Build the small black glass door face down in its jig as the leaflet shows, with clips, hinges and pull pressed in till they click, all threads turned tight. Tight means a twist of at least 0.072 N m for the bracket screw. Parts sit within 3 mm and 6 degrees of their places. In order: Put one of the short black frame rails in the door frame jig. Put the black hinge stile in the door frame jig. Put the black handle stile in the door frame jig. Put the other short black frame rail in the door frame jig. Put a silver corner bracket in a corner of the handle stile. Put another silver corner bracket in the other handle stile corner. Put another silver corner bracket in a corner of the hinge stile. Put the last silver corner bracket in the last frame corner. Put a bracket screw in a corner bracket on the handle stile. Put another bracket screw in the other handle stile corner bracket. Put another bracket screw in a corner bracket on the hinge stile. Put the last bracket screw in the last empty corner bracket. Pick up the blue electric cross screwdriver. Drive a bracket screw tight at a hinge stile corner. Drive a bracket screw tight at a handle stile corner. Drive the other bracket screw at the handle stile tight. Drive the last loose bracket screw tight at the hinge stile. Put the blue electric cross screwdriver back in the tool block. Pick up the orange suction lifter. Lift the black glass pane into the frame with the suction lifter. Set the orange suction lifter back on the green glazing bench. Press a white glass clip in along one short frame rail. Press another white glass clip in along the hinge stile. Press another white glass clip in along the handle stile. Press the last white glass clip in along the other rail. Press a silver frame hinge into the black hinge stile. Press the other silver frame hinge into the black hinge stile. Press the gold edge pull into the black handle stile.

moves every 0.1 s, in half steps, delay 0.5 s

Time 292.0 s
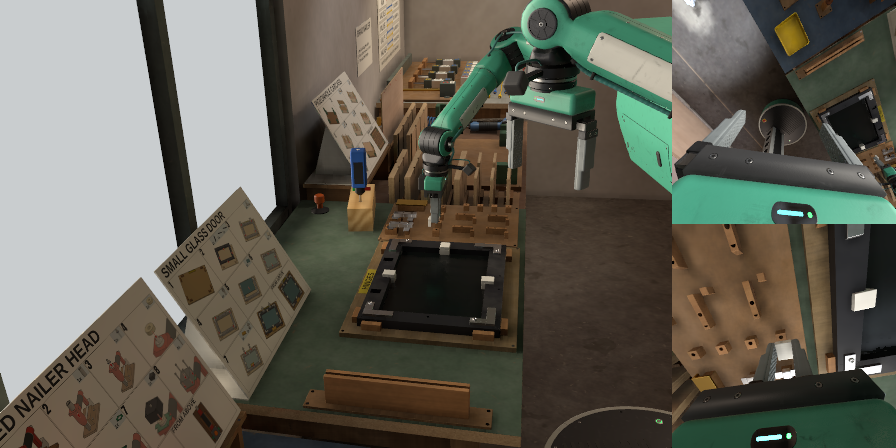C524 R552695682499600500469500405023e611596739 L567593486500600500444500583110e637572434

R483494378498546501500e423514425
R484494380498546501500e428514420
R487494381498546501500e432516416
R486494379498544501500
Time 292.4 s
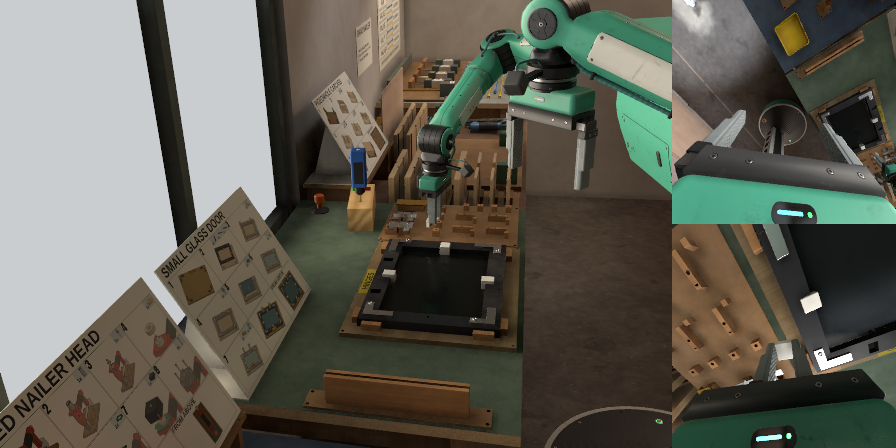C524 R549692666500600500450500414023e604596734 L567593486501600500444500583110e637572434

R484494380498544501500
R483494378498546501500
R484494380498546501500
R485494382500546500500
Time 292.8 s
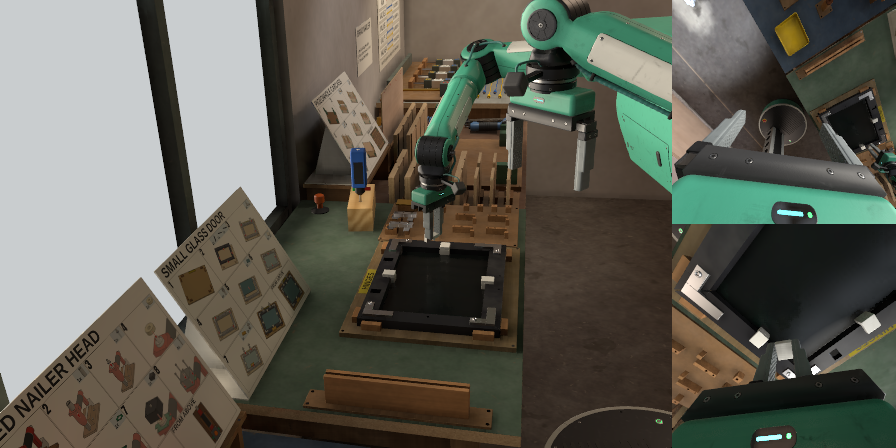C524 R545690638500600500421500438023e584600714 L567593486501600500444500583110e637572434

R483494383500546500500
R484494380498544501500
R486496384498544501500
R488500396499540503500
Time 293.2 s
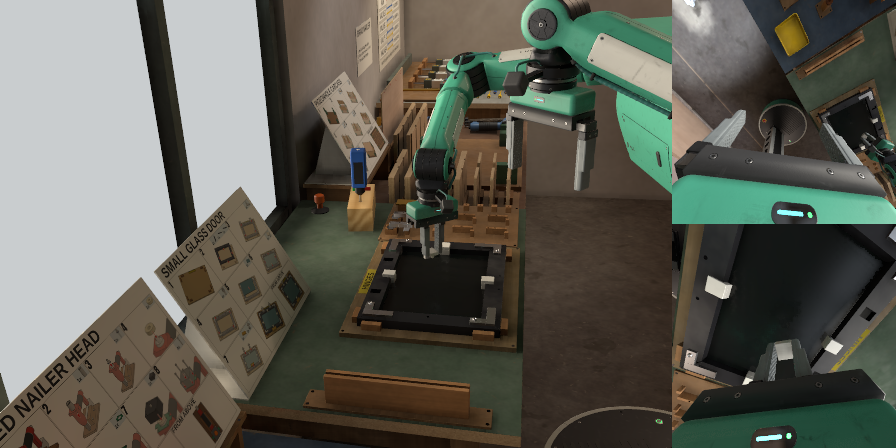C524 R541690615500600500407500464023e575603699 L567593485501600500444500583110e637572434

R490506413499534503500
R491516437498526501500
R493524461498520501500
R498532483498512501500
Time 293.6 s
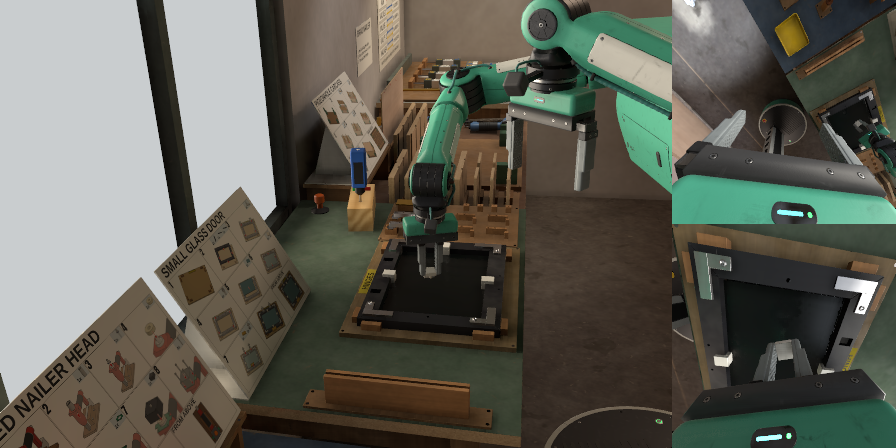C524 R537689586501600500400501500023e567608671 L567593485501600500444500583110e637572434

R500530496498506501500
R503520501
hold
R503498501501500502500
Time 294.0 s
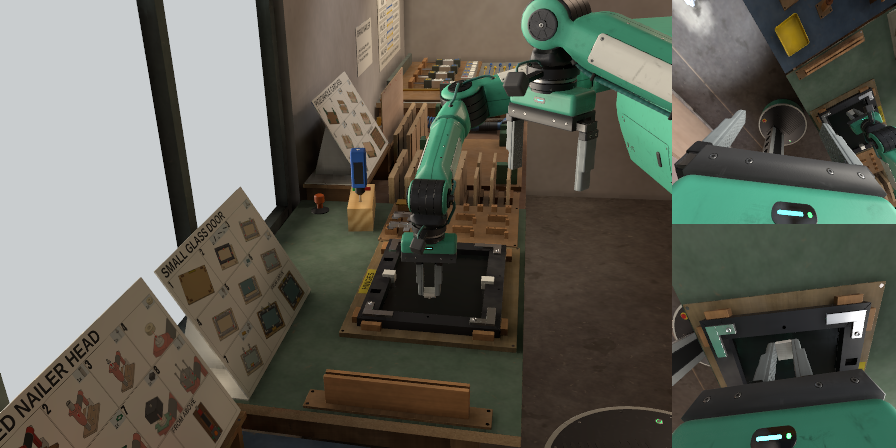C524 R534693572500600500402500521023e566612656 L567593485501600500444500583110e637572434

hold
hold
hold
hold
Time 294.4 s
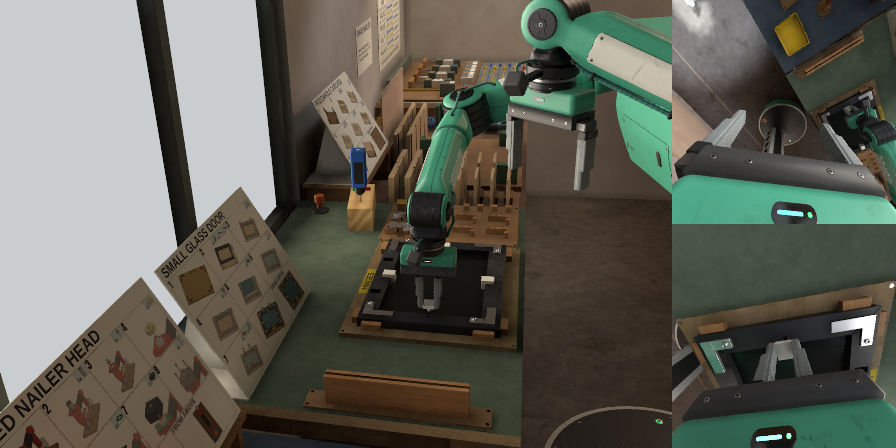C524 R534697571500600500403500523023e567615654 L567593486501600500444500583110e637572434

R502498504
hold
R502498504
hold
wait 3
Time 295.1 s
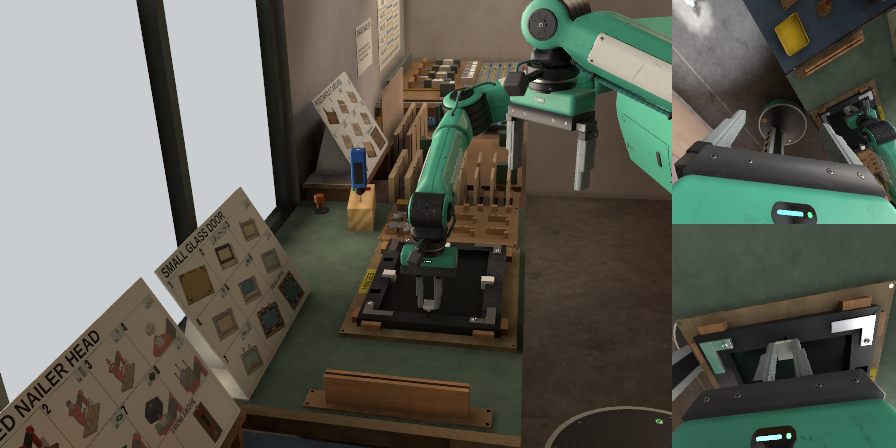C524 R534697571500600500403500523023e567615654 L567593485501600500444500583110e637572434

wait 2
R501500502
R500504504501500497500
R500508504
R499510503
R501510502
R503510501
R503510501
R503508501
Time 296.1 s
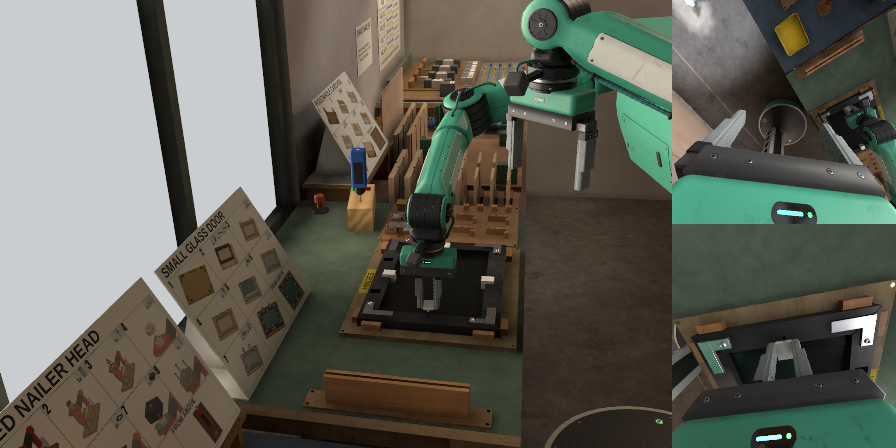C524 R534698571501600501403501523023e567615654 L567593485501600500444500583110e637572434

R501504502
hold
hold
hold
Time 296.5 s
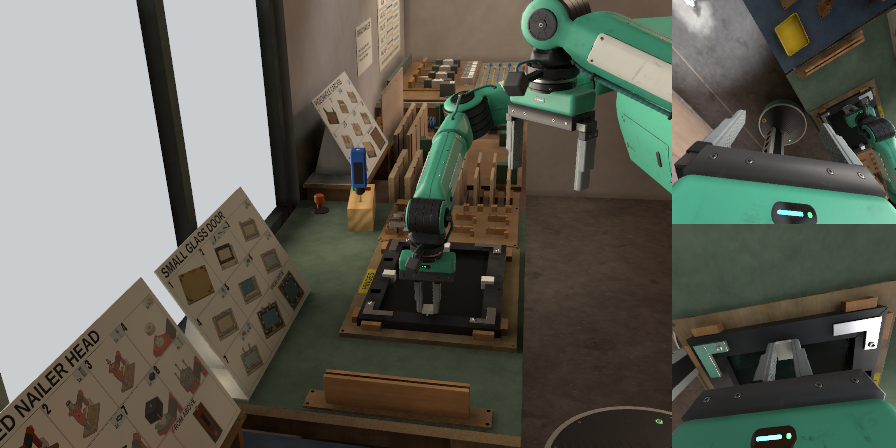C524 R534701571501600501403501523023e568617653 L567593485501600500444500583110e637572434

R502502504
R504510503
R504516503
R502520504
R502526504
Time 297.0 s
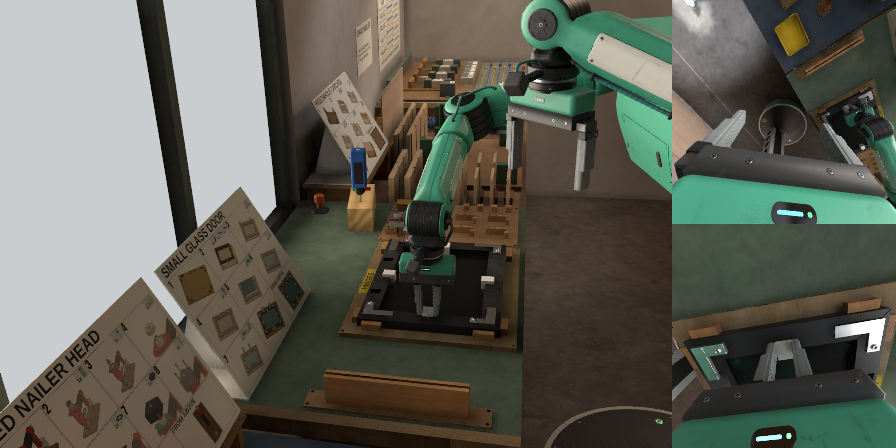C524 R534702571501600501403501523023e568617653 L567593485501600500444500583110e637572434

R502526504
R502528504
R502526504
hold
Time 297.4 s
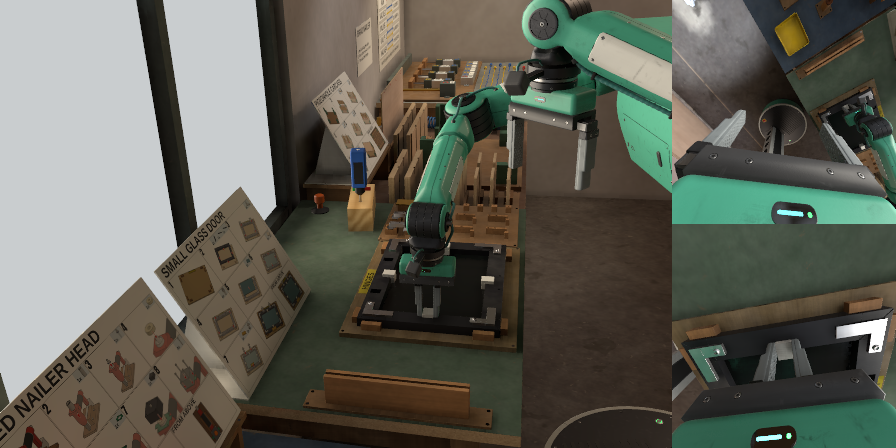C524 R534703571500600500403500523023e568618652 L567593486500600500444500583110e637572434

hold
hold
R501500502
R502498504
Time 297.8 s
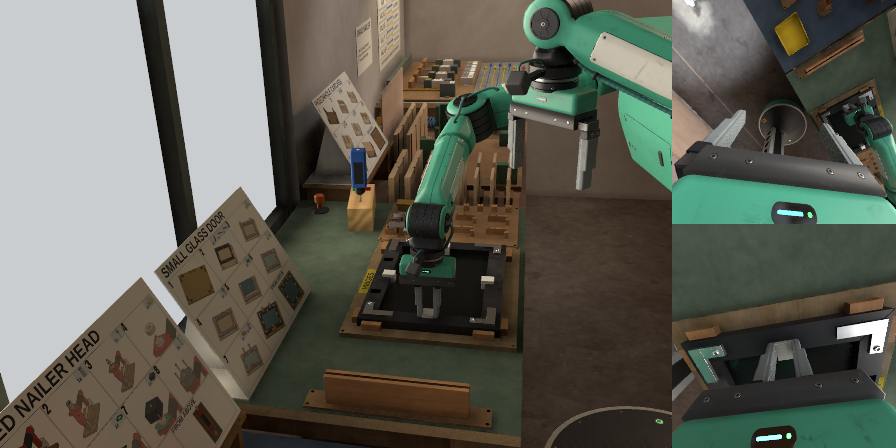C524 R534703571501600500403500523023e568618652 L568593486500600500444500583110e637572434

hold
R502498504500500500515
hold
hold
hold
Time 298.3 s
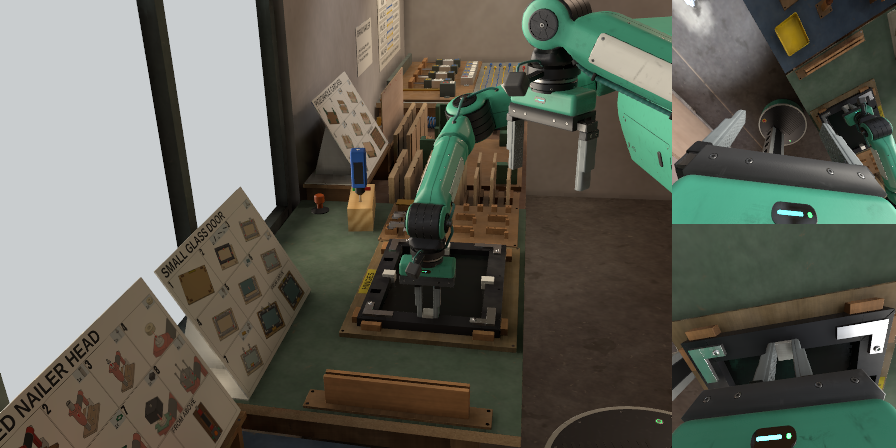C524 R534703571501600501403501523023e568618652 L567594485501600500444500583110e637572434

R504496503
R504478503500496500500
R502458508500492500500
R501452520500488500500
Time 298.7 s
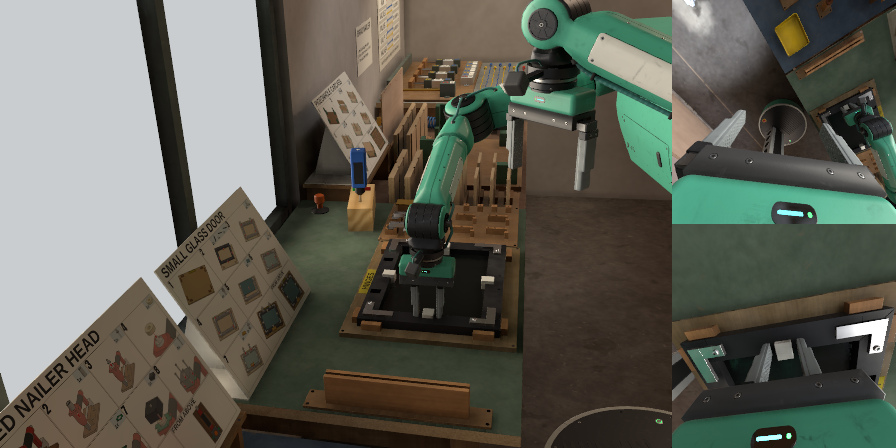C524 R534703571501600501403501523038e568618652 L567593485500600500444500583110e637572434

R499458534500484500500
R497462555500476500500
R495470579500470500497
R493478600498466501500
R493486614499462498500
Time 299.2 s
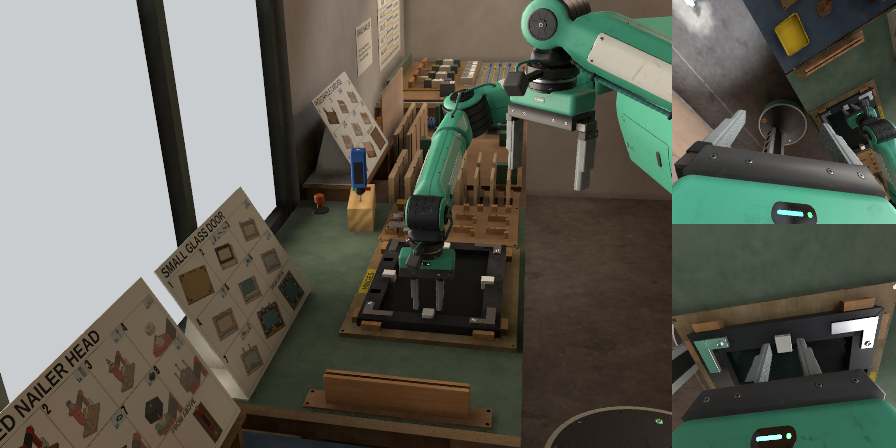C524 R534697573501600501402501518038e567614655 L567593485501600500444500583110e637572434

R492490621500460500500
R491492619500458500500
R491494619500458500500
R492494621502458499500
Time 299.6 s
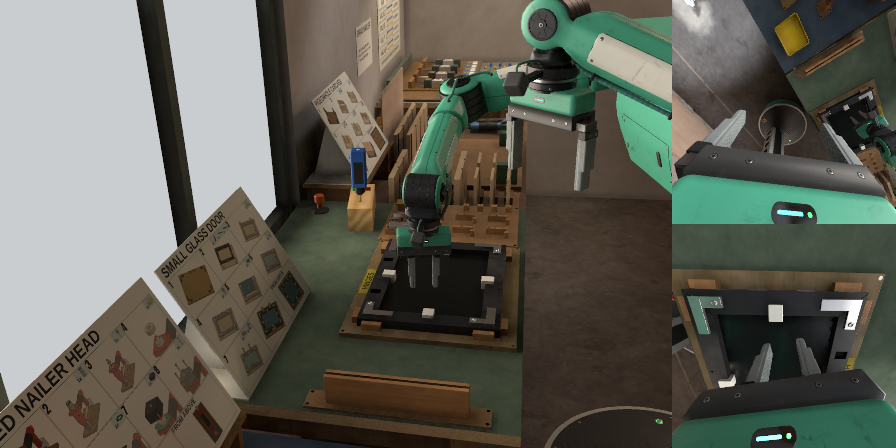C524 R533690588500600500400500498035e567609671 L567593485501600500444500583110e637572434

R490492622502460499500
R490490622500460500500
R492492621500458500500
R492492621500458500500e541480567
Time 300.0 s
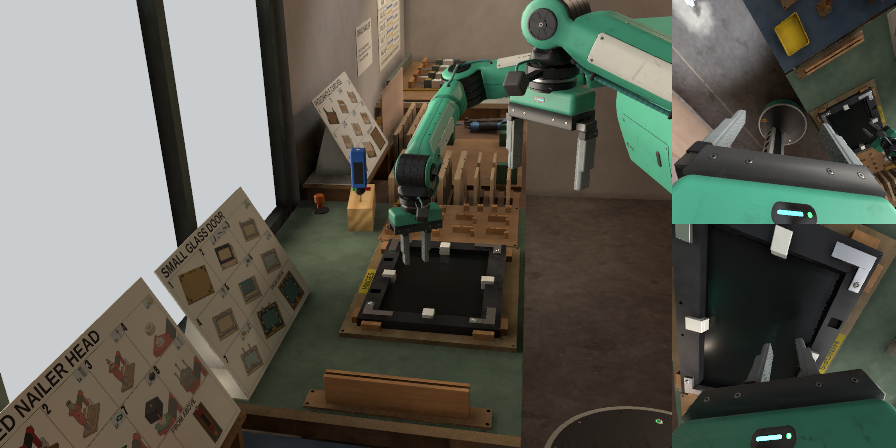C524 R531689613500600500405500468035e572605691 L567593485501600500444500583110e637572434

R491492619500460500500
R491492619500460500500
R493492618500458500500
R491492619500458500500
